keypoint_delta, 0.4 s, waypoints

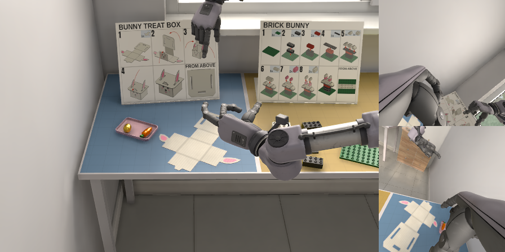R 59 685 1304, 0 100 0, -48 0 -88, 72, tips 15 -12 123, 26 105 125, 5 44 74, -11 40 66, -27 38 60. L 100 653 931, -1 0 100, 100 7 1, 79, tips 16 23 119, 20 -31 83, 5 -111 124, -11 -33 67, -26 -32 62. Base. Camera 985, -1 61 79, 100 1 0

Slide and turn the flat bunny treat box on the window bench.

R500500499t500500500i500499500m500500501r500500500l500500500 L500499499504502499495501499t500500500i500500500m500500500r500500500l501500500 B511577500
